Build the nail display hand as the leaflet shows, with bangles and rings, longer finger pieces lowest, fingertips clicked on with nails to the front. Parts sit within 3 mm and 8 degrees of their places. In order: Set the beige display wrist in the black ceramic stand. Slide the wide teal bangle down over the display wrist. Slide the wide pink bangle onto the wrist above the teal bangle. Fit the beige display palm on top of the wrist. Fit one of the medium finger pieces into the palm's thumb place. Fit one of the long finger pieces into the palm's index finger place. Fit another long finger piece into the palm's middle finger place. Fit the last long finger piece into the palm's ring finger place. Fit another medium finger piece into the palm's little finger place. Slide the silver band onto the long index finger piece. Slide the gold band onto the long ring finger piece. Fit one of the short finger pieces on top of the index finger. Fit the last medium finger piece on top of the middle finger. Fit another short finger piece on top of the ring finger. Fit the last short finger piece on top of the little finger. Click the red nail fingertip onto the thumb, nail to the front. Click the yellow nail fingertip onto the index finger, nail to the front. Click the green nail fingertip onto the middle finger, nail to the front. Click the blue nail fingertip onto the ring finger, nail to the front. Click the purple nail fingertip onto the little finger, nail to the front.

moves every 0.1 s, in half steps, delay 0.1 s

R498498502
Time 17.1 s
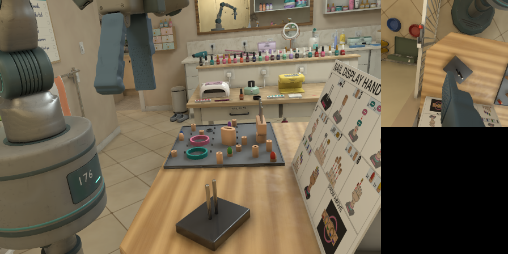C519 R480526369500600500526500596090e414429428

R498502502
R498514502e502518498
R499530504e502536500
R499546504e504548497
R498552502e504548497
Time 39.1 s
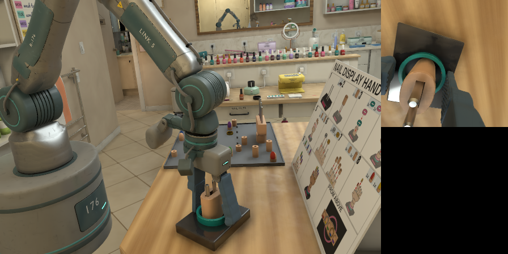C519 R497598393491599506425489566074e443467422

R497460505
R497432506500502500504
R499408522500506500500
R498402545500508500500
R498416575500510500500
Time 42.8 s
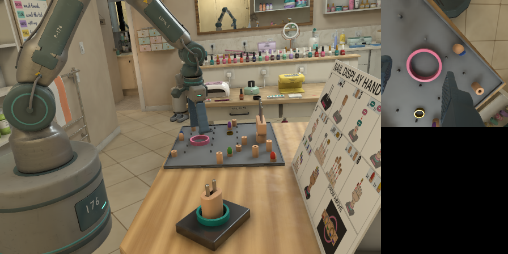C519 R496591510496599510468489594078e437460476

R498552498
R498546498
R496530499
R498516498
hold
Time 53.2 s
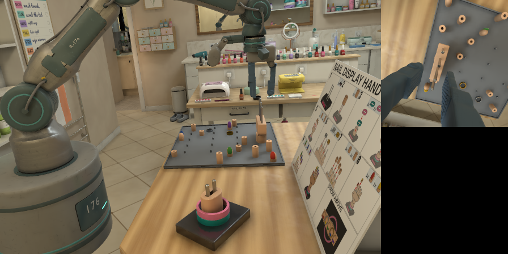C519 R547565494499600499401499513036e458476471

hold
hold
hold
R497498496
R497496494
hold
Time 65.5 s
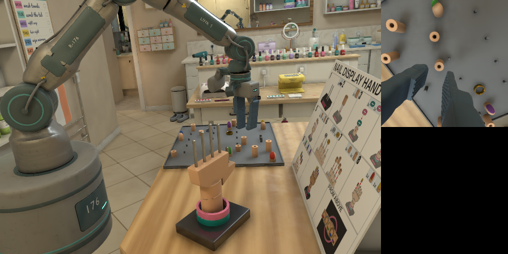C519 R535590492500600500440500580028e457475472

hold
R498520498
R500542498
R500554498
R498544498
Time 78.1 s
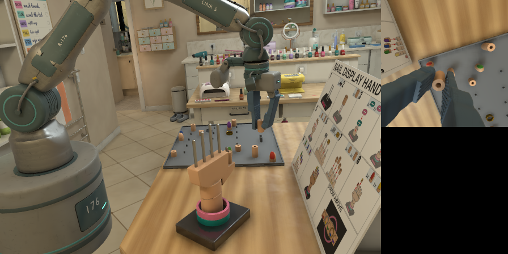C519 R540576453500600500425500566017e454470453

R452438414
R452438414
R452440414
R449442412500500502500
R449444412
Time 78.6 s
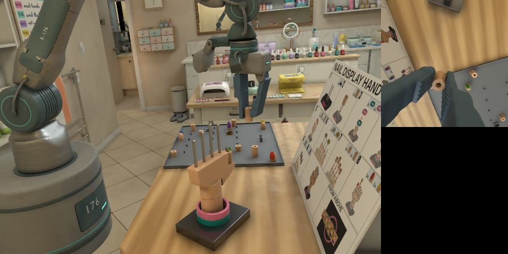C519 R528560432500600501425500566017e441460445

R449444412
R451446412
R449450410
R449456412
R457470425
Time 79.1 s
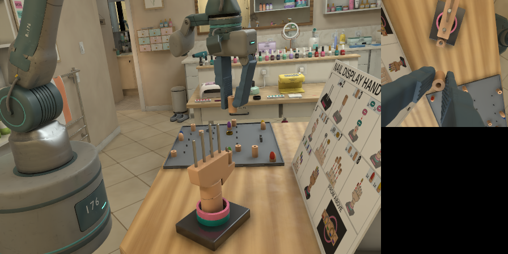C519 R516547409500600502425499566017e430455438

R468486444498500502500
R483498468
hold
hold
hold
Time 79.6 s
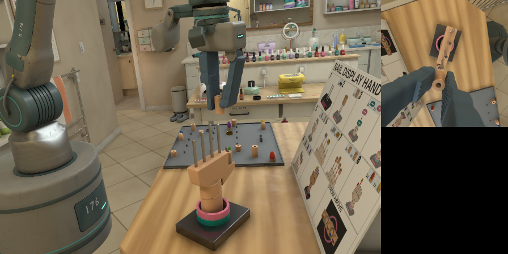C519 R509544396499600501425498566017e427454434

hold
hold
R499498504
hold
hold
R498496502
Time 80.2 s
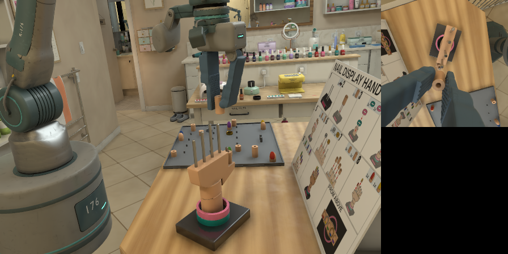C519 R509544397499600501425498566017e427454434

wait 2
R491504495
R484512490
R487520492
R492522497
R496520501
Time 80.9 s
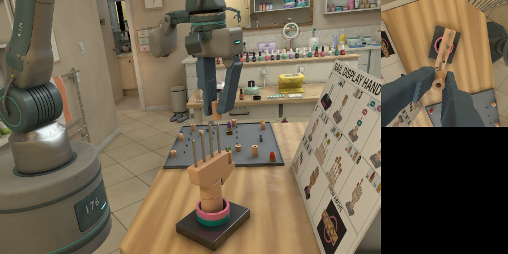C519 R508547396499600501425498566017e426454434

R498514500
hold
hold
R498498502
hold
R498502502
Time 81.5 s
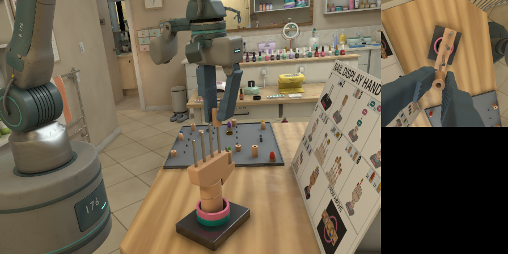C519 R508550395499600501425498566017e427455433

R498514500
R498530500
R498544502
R496550503
R496546503
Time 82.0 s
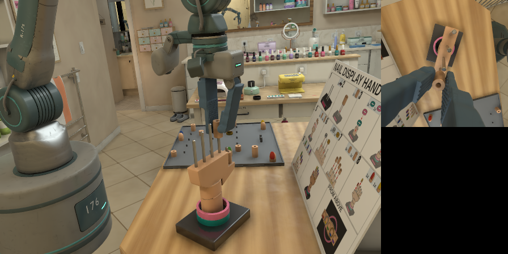C519 R508557395499600501425498566017e429456433

R498534500
R498518500
R498506502500500500510
R498500502500500500507
hold
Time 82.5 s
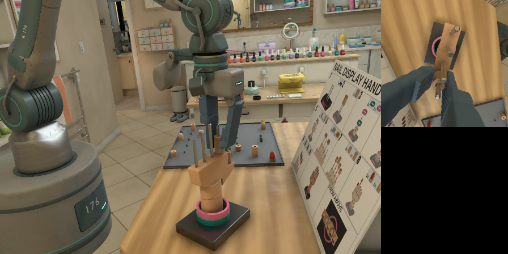C519 R508564396499600501425498566026e432457431

hold
hold
hold
R496494503
R494486503
R494460503
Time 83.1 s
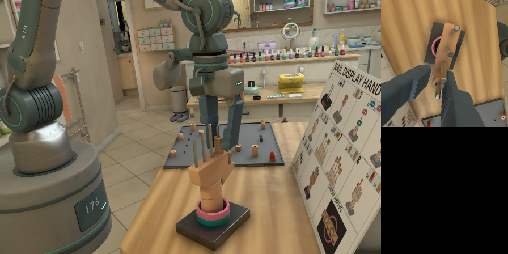C519 R507563396499600501425498566024e432457431

R499434506
R510428525
R519446550500500500504
R533486576
R539522593
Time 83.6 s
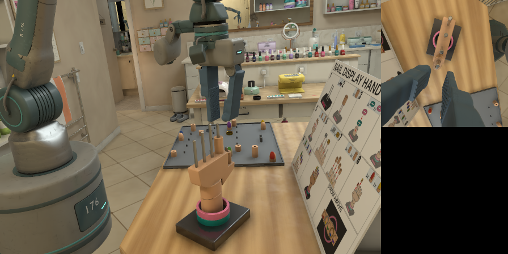C519 R510550402499600501425498566024e428454435

R542544601
R542546601500500498500
R540550599
R540552599
R540554597
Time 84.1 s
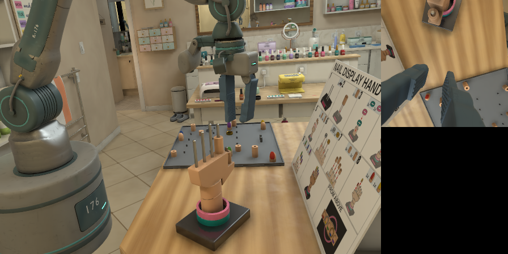C519 R521562427499600500425499566028e436457443

R542556595
R540558595500500498500
R539560593
R537562592
R536564586
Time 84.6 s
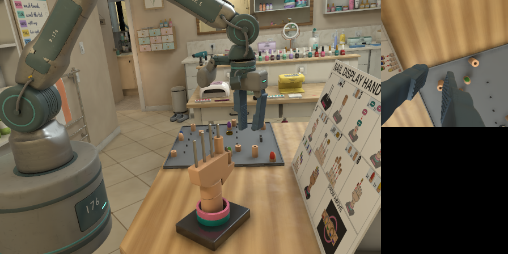C519 R532577451499600499425500566028e448465452

R530558569
R519550548502500498500
R507528523
hold
hold
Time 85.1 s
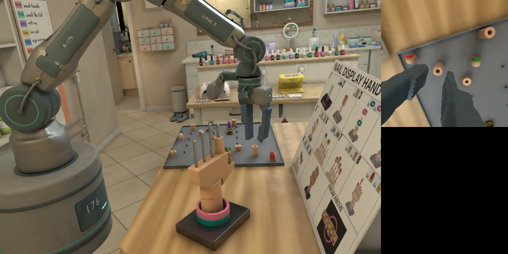C519 R538589465499600499425500566028e458473459

hold
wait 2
R497498496
hold
R497498496
hold
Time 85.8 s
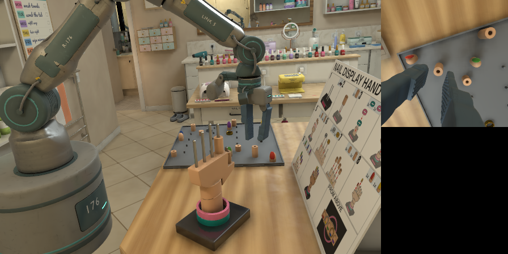C519 R538589465500600500425500566028e458473459

hold
R498518498
R500540498
R500552498
R498546498
R498528498
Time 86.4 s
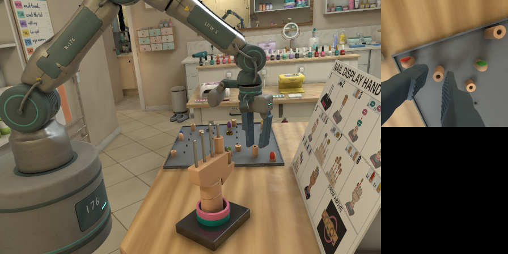C519 R538596464500600500425500566028e461476459

R499512496
R499502496
hold
hold
R498496500500500500472
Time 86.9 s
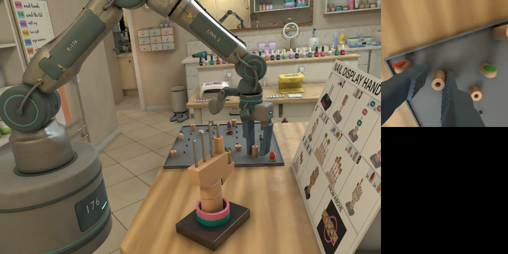C519 R538601464500600500425500566028e463478459

hold
hold
hold
hold
hold
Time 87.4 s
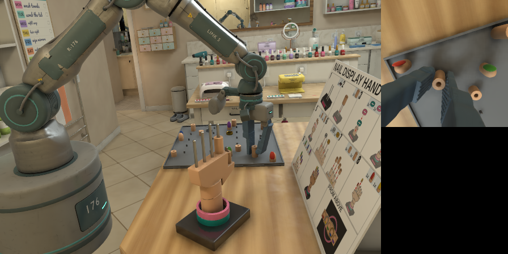C519 R538601464500600500425500566017e463479459

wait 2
R495470493
R492440485
R483418466
R472418447
R468420432
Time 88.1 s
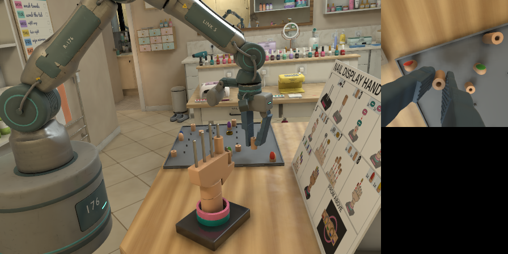C519 R537591461500600500425500566017e458473457

R465422426
R463426422
R461430421500500502500
R460434419
R462434418
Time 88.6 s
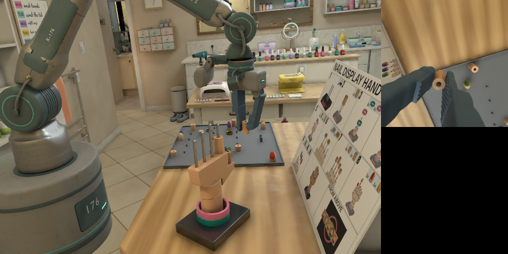C519 R528572443500600501425500566017e445462449

R460436419
R458436417
R458438417
R460440415
R460444415
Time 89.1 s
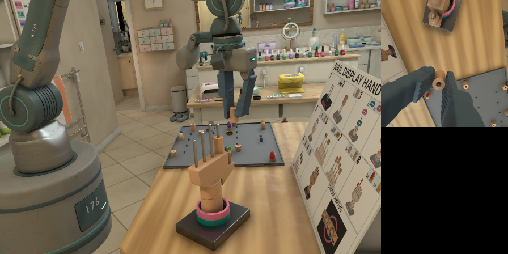C519 R518556422500600501425499566017e433456442

R460446413500500502500
R458448413
R460452415
R464468428
R472484447
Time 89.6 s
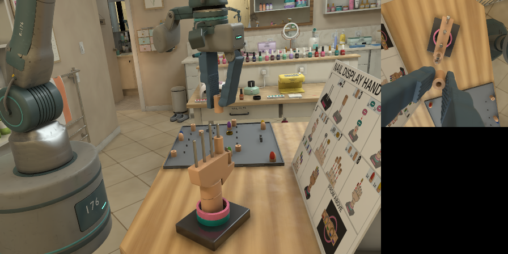C519 R508543400499600502425498566017e425453436

R484496472
hold
hold
hold
hold
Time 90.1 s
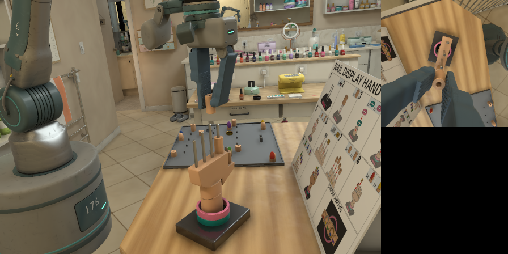C519 R505542392499600501425498566017e424453433

R498498502
R499498504
hold
R499498504
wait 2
R492506497
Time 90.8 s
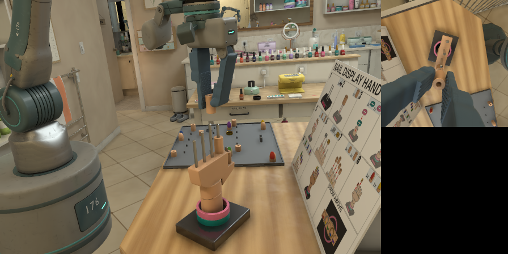C519 R505542393499600501425498566017e424453434

R489514491
R489520491
R494520497
R498518500
R498512502
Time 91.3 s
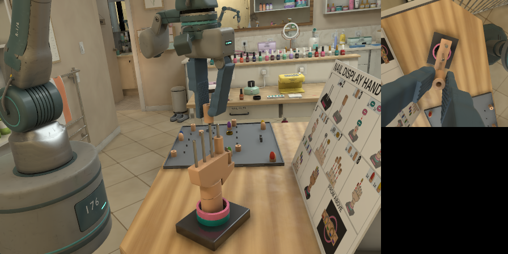C519 R504546391499600501425498566017e424453433

R498506502
hold
hold
hold
R498516502
R498536502
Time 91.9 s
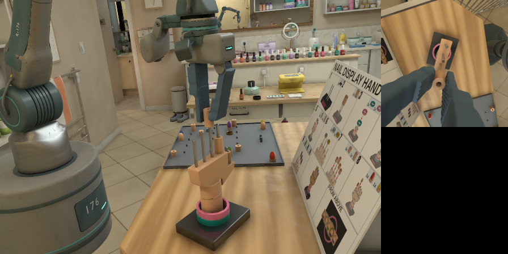C519 R504548391499600501425498566017e425454433

R498554502
R498558502
R498552502
R498540502
R498522500
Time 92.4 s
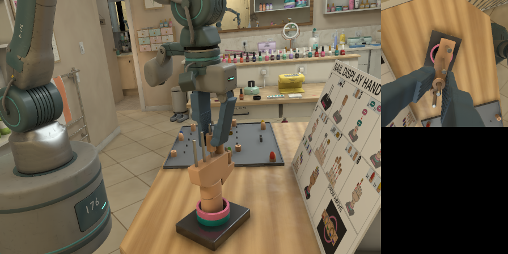C519 R504561391499600501425498566017e429456431

R496510503500500500510
R498500502500500500507
hold
hold
hold
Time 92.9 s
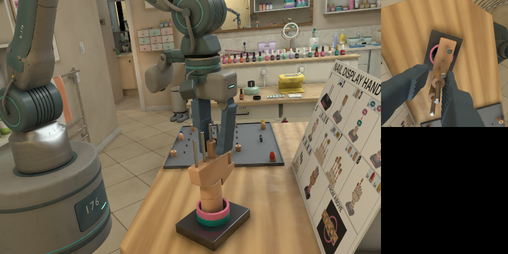C519 R504564391499600501425498566027e430456430

hold
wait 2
R496494503
R494486503
R494462503
R496436503
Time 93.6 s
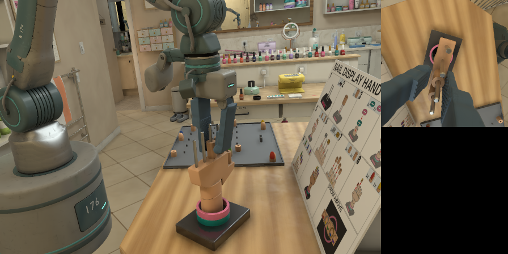C519 R503563391499600501425498566024e429456430

R499410504
R500402514500502500504
R505426548
R507464582500502500500
R510504604500502500500
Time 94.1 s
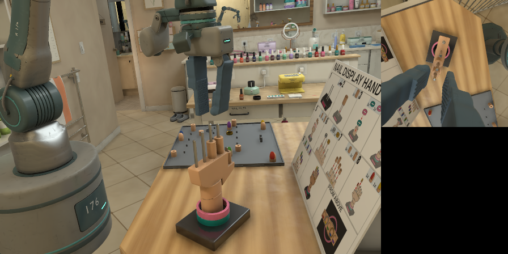C519 R504544395499600501425499567028e423452435

R509528606500504500500
R508542602500504500500
R508550598500504500500
R507558594500504498500
R507562590502504498500
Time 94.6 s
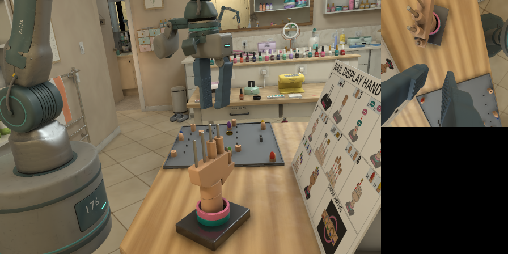C519 R506551420499600500427499569028e422451443

R506566586502504498500
R508570584502504500500
R507574580502504500500
R507576576502504498500
R504580572502504498500
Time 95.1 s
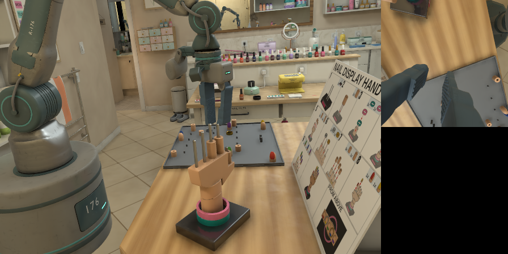C519 R509568442499600500430500571028e429453449

R503580568502504498500
R504572556
R502556540
R499532520
hold
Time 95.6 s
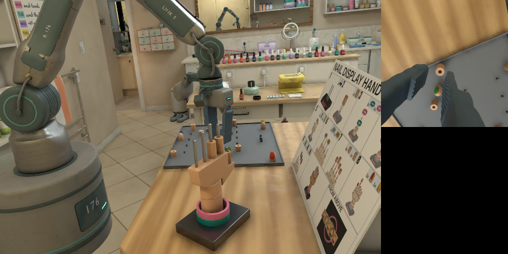C519 R510588458500600500432500573028e440459455

R498498498500502500500
hold
R498496500500500500500
hold
R498498498
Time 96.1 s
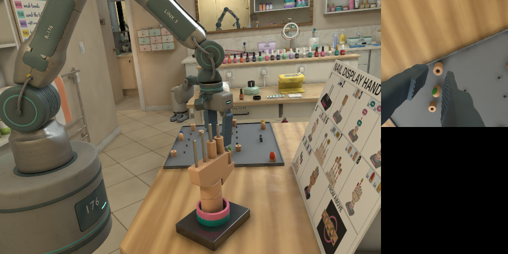C519 R510589459500600500433500574028e441460456

R497510496
R499532496
R499546496
R500550498
R498536498
